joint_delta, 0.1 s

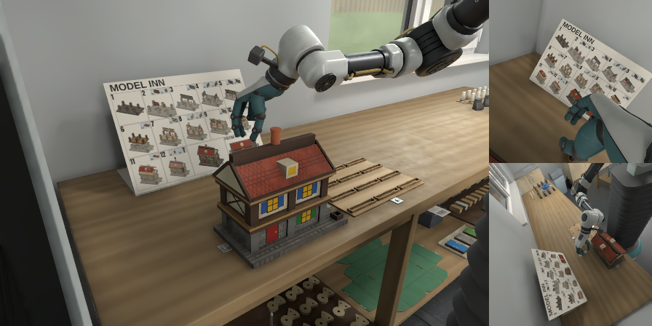R joints -13 52 109 14 -72 87, 410 -507 161, 18 9 -98, 47 -88 0, 29, tips 15 25 124, 24 69 125, 6 69 125, -10 40 66, -21 39 59. Torso joints 463. Base. Camera 583 196 400, -21 -89 -40, -97 24 -2

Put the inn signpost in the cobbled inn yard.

R510491492498498488499t500500500i501500500m500500500r500501500l500500500 B454510500
